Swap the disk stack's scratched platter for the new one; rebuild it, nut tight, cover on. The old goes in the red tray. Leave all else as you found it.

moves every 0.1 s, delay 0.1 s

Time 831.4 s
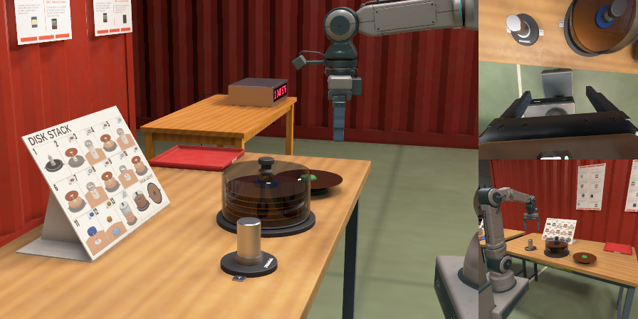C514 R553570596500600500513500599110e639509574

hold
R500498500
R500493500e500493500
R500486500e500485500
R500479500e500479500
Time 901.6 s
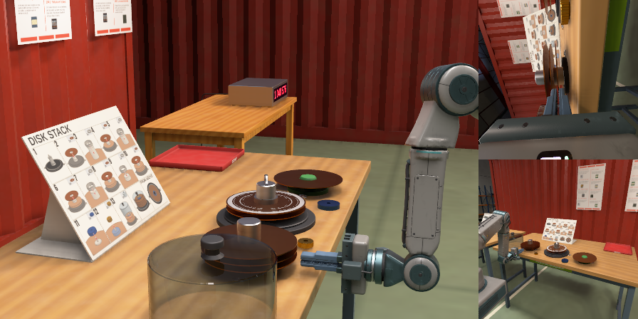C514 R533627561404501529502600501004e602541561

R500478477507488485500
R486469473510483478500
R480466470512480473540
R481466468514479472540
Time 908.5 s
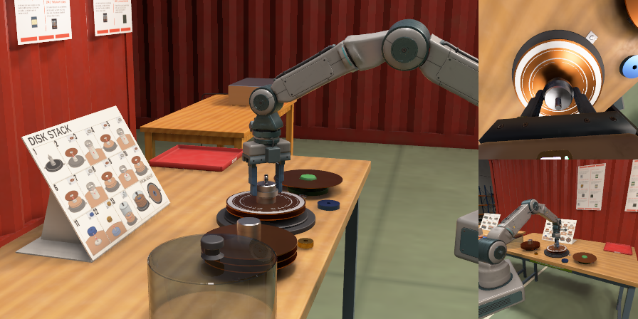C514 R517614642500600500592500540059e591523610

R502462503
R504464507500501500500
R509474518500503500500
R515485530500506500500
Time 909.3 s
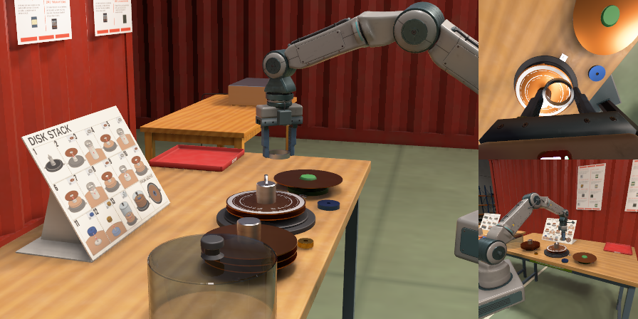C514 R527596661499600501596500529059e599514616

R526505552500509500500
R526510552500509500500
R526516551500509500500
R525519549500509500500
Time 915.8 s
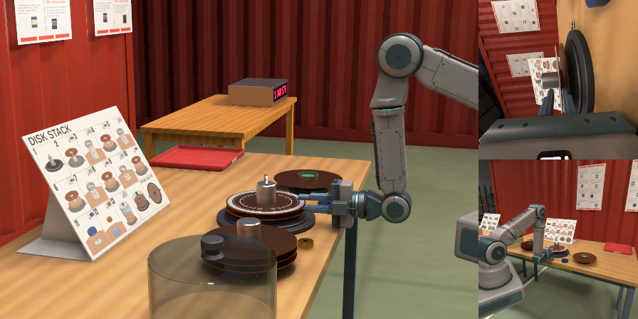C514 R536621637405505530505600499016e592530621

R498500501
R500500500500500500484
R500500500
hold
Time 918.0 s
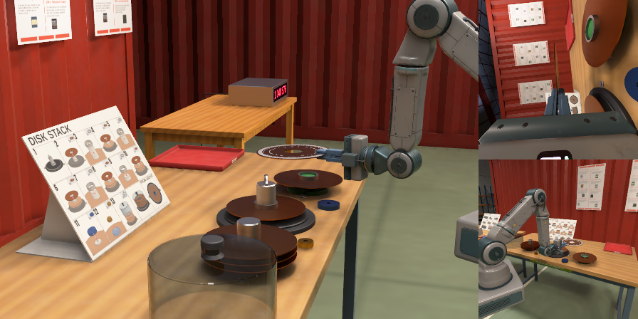C514 R554598672419504559503600497002e609508627

R531496556499513499500
R531496555499512499500e514496514
R531496555499511499500e513497513
R531496555499511499500
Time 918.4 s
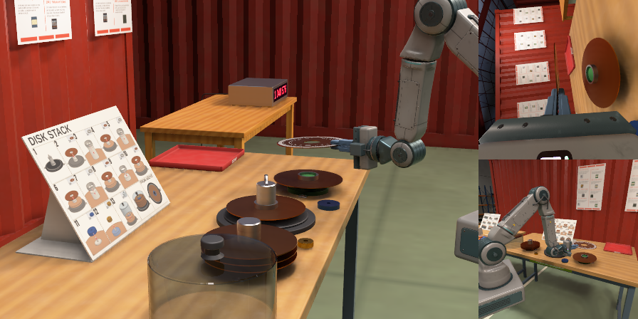C514 R567596695431507572504600494002e616507634

R531496555499510499500
R532496555500510499500
R531496554500509500500
R531496554499509500500e511504516
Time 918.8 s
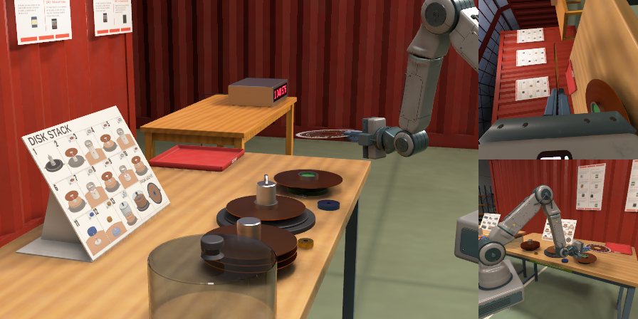C514 R580595718443510581505600492002e622506640

R531495554499508499500e511504515
R531495553500508499500e511506516
R531496553500508499500e512508518
R530496553500507500500e511510518
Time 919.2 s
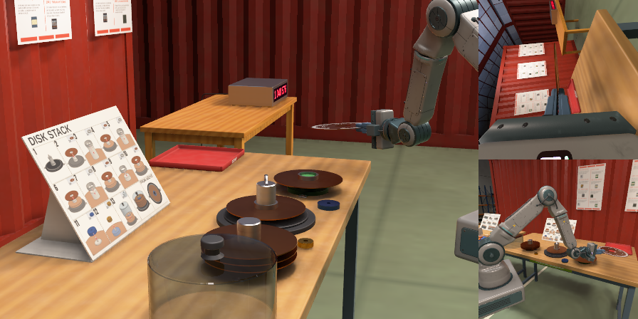C514 R593593740453512587505599490002e627508647

R529495551500507500500
R526497543500506500500
R520497534500504500500
R511498519500502500500
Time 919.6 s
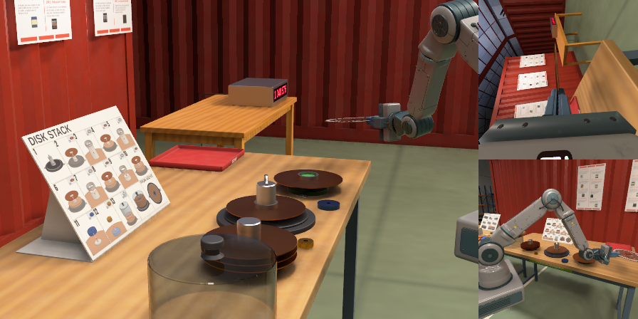C514 R604592759461513591505599488002e632512654

hold
hold
R499499499501500500500
hold
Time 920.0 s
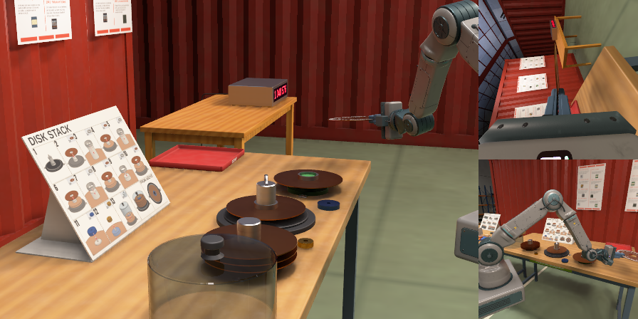C514 R606592762462513592505599488002e633514656

B507500505
B518500514
B532501525
R497501501 B543501535
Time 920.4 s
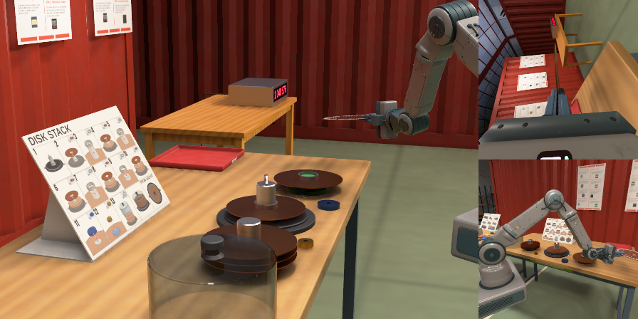C514 R600591764460513591505599488002e630514658

B553502542
R498500500 B561503547
B566503552
B568503552
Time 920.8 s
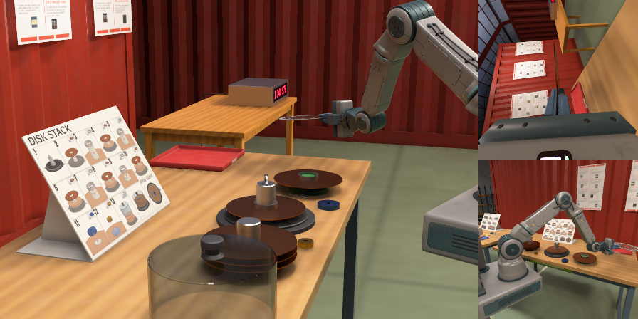C514 R561592768449513585507599489002e607514666

R500499499 B566503550
B562503548
B555502542
R501499500501500500500 B546502534
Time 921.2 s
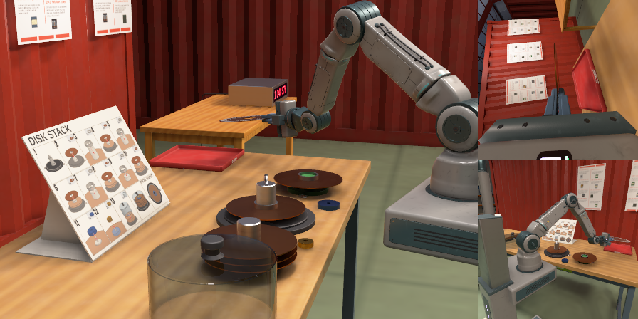C514 R516592767437513577508599490002e576514673

B535501526
R502498500 B522501516
R503498500 B509500505
hold
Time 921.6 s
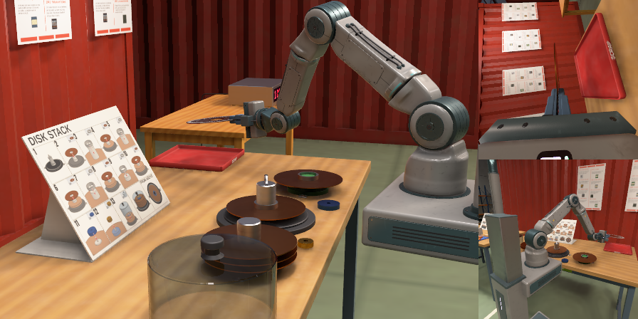C514 R494592765432513573509599491002e558514675

hold
hold
hold
hold
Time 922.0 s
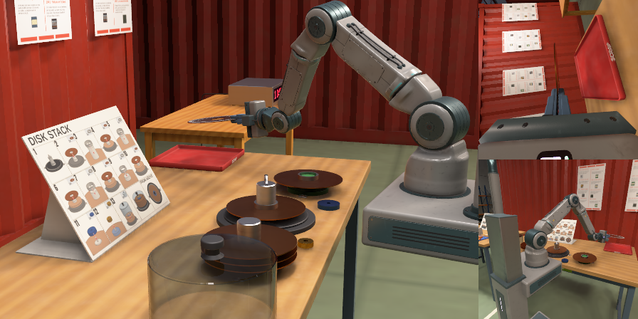C514 R496592766433513573509599491002e558514675

R500500502
R497502511498501499500
R493505522496502497500
R484509533493501494500
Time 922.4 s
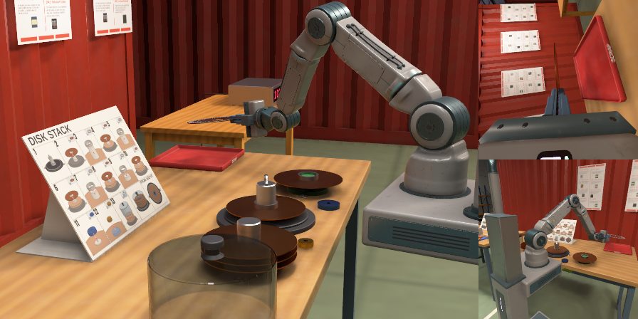C514 R495592768433515573510599489002e558514676

R474513539491501491500
R467515541489500490500
R466515538489500490500
R472512532491500492500
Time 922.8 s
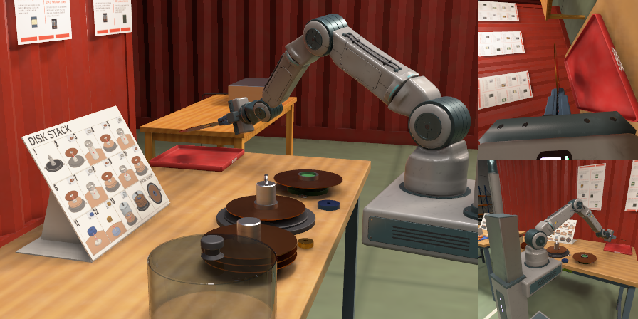C514 R484598784437534570523594475002e557522683

R479508524493500494500
R489504513
R497500506499500499500
hold
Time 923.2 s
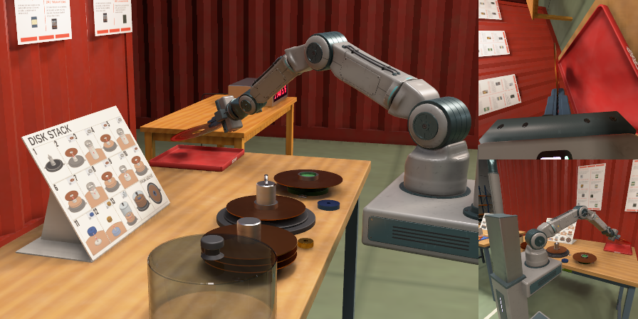C514 R477601793440545567530590467002e559533692

hold
R497511496
R494521493501500500500
R492526492
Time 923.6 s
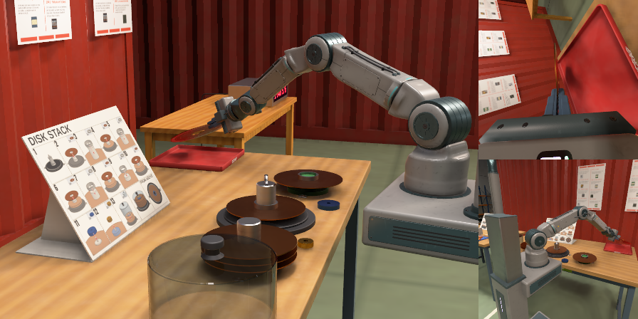C514 R476604792441545567530589467002e559534692

R493522493
R498519494498500498500
R502516495495500496516
R506515496492500493500
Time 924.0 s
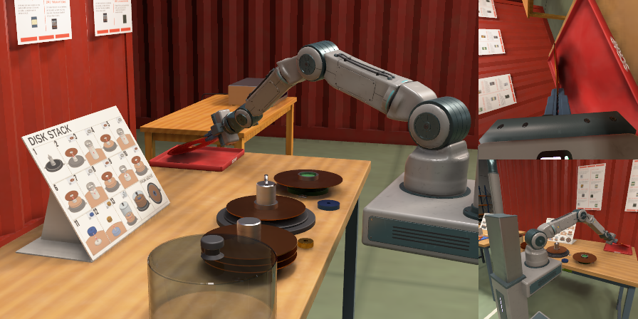C514 R474612789441547566532588466002e554539691

R507520494488500489523
R506518494488500489500
R506519494488500489506
R505522494488500489500
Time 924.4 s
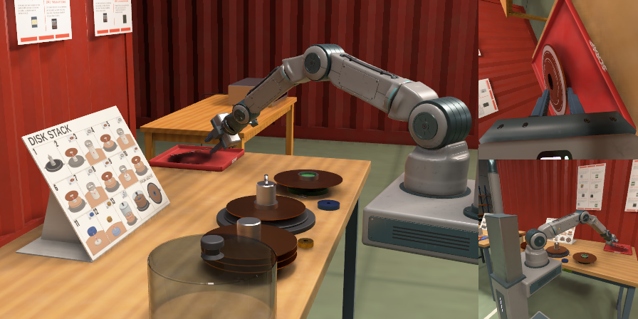C514 R476620787449564558543577453040e558541695

R505522494489500490500
R506515492493500494500e505509508
R507505491e505494503
R506499494e503491501
